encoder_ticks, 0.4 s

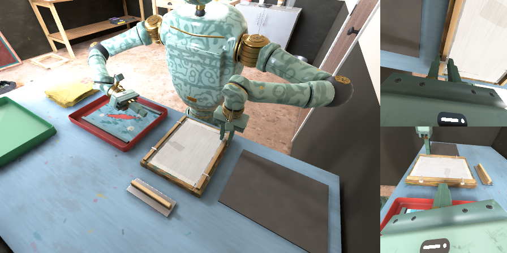R joints 75 51 -76 111 139 -41 109, 477 -39 901, 0 94 -34, 96 10 28, 0. L joints 93 71 -84 136 120 -109 101, 384 279 858, 0 0 -100, 2 -100 0, 20. Torso joints 213. Base. Camera 861 386 1349, -64 -35 -68, -51 86 3
2905,2625,1179,3310,3626,1579,3293,0,3110,2852,1094,3593,3413,804,3199,20,213,0,0,2048

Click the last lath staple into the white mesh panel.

2906,2625,1179,3310,3626,1579,3293,0,3099,2855,1092,3592,3396,813,3190,0,213,0,0,2048
